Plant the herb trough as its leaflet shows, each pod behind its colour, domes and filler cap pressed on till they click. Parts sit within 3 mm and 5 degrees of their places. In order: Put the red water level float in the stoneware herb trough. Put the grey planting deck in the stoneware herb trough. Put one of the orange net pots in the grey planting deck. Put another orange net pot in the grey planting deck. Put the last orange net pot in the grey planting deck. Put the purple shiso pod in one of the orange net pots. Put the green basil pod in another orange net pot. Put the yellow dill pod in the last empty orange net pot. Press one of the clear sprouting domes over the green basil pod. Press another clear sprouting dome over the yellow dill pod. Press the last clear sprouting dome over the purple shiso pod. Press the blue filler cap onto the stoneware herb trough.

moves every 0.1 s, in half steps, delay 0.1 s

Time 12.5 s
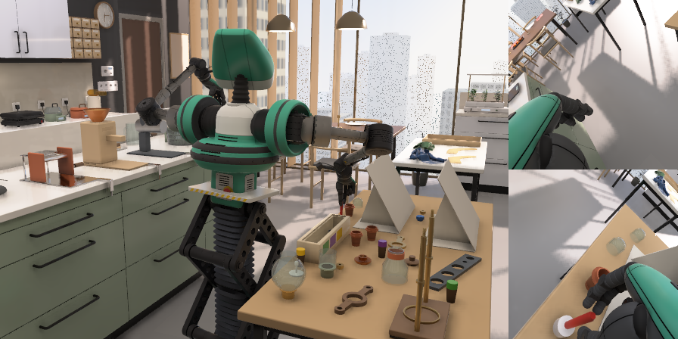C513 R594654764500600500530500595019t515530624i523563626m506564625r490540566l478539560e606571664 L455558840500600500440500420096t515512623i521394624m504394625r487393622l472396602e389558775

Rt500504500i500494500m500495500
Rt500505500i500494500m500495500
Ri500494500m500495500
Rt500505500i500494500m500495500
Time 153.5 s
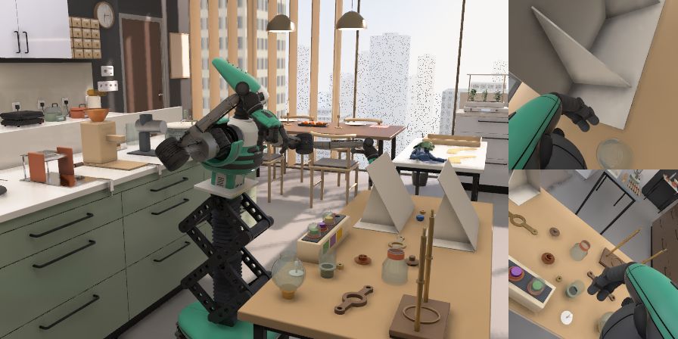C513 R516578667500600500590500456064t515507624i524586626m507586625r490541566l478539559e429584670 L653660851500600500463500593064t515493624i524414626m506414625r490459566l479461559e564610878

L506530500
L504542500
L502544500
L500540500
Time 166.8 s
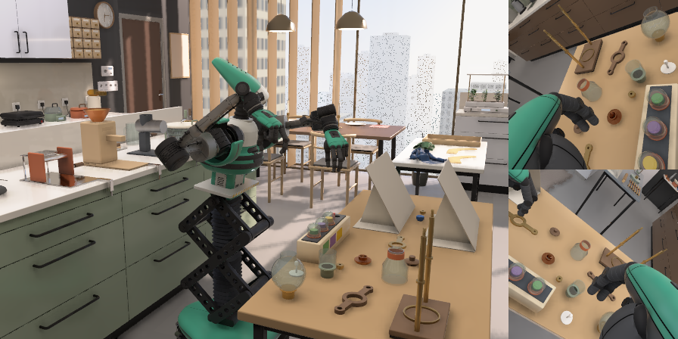C513 R516578667500600500590500456064t515507624i524586626m507586625r490541566l478539559e429584670 L576603707500600500477500597064t515493624i524414625m506414625r490460566l479461559e579572816

L561500595
L561502595502496502500
L559500591
L553502583502498500500
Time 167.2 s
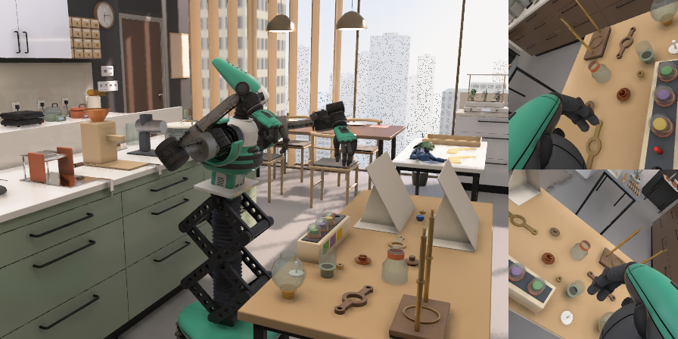C513 R516578667500600500590500456064t515507624i524586626m507586625r490541566l478539559e429584670 L588602727500600500474500597064t515493624i524414625m506414625r490460566l479461559e582576834

L543502570500498500500e499504564
L533502552e496500548
L518500528e498502524
L506498510
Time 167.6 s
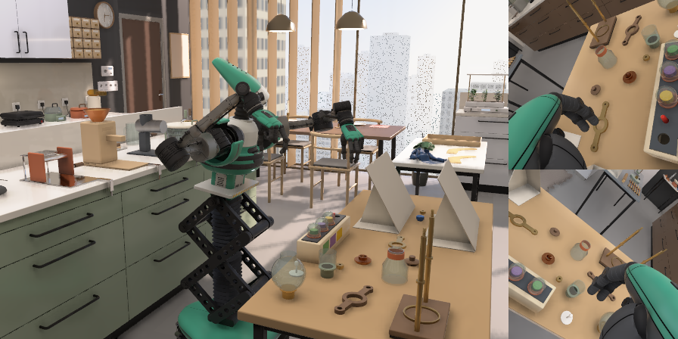C513 R516578667500600500590500456064t515507624i524586626m507586625r490541566l478539559e429584670 L596602740500600499473501596064t515493624i524414625m506414625r490460566l479461559e582577845

hold
hold
hold
B500504496
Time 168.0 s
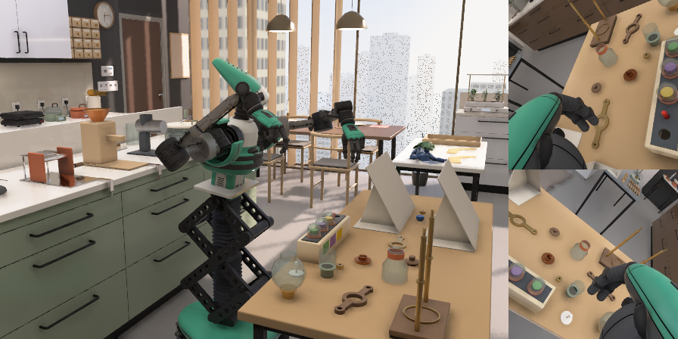C513 R516578667500600500590500456064t515507624i524586626m507586625r490541566l478539559e429584670 L596603740500600500473500596064t515493624i524414625m506414625r490460566l479461559e582577845

B501512490
B501521482
B501528476
B502536469
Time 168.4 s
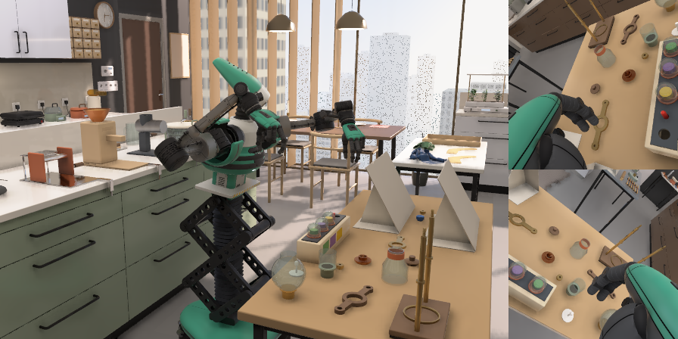C513 R514579670500600500588500452064t515507624i524586626m507586625r490541566l478539559e427584679 L597603740500600500477500597064t515493624i524414625m506414625r490460566l479461559e588577846

B503544462
B504550456
B505555451
B505560447
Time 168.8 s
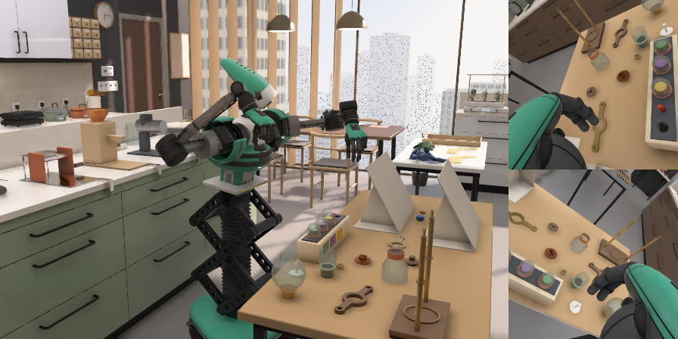C513 R510578683500600500582500443064t515507624i524586626m507586625r490541566l478539559e424584703 L600602743500600500488500599064t515493624i524414625m506414625r490460566l479461559e604577849

B505565444
B506568441
B507569440
B506569439
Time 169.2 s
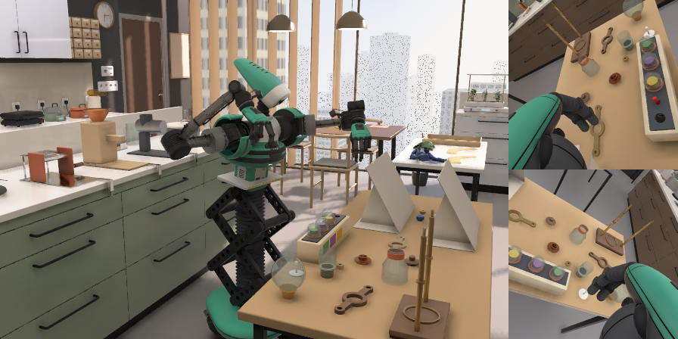C513 R506578701500600500572500430064t515507624i524586626m507586625r490541566l478539559e425584736 L605602747500600500504500600064t515493624i524414625m506414625r490460566l479461559e627577850

B506569440
B506567441
B506564444
L500500498 B505560447
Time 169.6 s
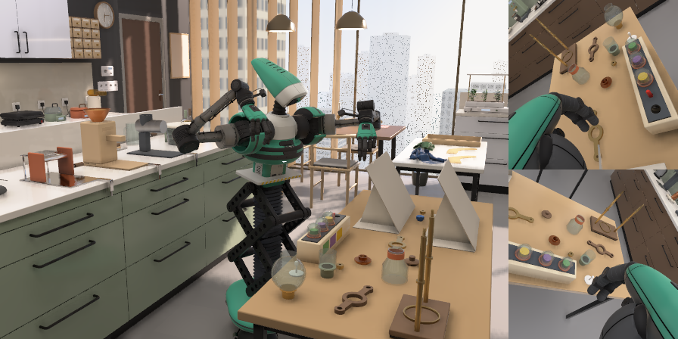C513 R506578721500600500559500419064t515507624i524586626m507586625r490541566l478539559e431584768 L611602749500600500521500598064t515493624i524414625m506414625r490460566l479461559e650577847

B504556451
B504550456
B503543462
B502536469
